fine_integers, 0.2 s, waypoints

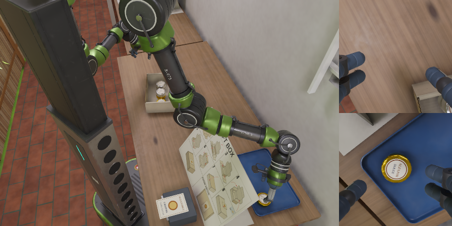R 199 -652 109, -2 4 -100, 91 42 0, 67, tips 0 -42 145, 12 42 147, -12 42 147. L 485 301 164, 31 18 -93, 38 -92 -6, 69, tips 0 44 145, 12 -43 147, -12 -42 147. Base. Camera -351 -675 1052, 49 46 -74, 65 -76 -4
19920,-65225,10945,-16655,-26178,-377,6708,0,-4242,14518,1152,4196,14692,-1152,4155,14696,48475,30117,16391,-29195,-5560,-5187,6941,0,4401,14547,1152,-4251,14661,-1151,-4249,14669,0,0,0

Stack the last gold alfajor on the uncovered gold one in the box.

20105,-65597,9061,-16653,-26188,-360,6747,0,-4266,14519,1151,4226,14693,-1151,4186,14698,48452,30101,16400,-29196,-5560,-5184,7015,0,4426,14547,1151,-4355,14660,-1152,-4371,14668,-5,10,3
